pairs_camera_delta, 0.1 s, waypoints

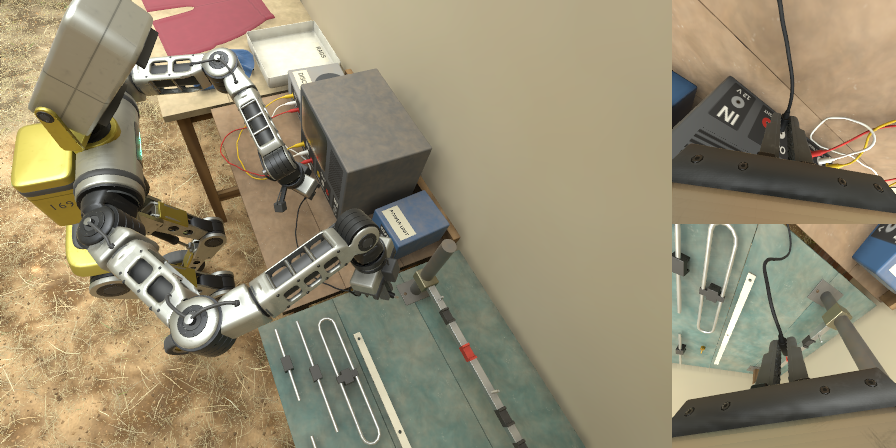R 104 139 761, 33 61 72, 38 -78 49, 10. L -79 -88 1035, 24 24 94, -82 -47 33, 11. Base. Camera 1732, 7 -50 -86

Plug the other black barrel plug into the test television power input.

R: position x=-1 y=-21 z=+24 rotation rx=+0.6 ry=-4.5 rz=-7.8 grip=-10 | L: position x=+2 y=+2 z=-1 rotation rx=-1.2 ry=+3.4 rz=+4.2 grip=-10 | base forward=+0 left=+0 turn_left=+0.0
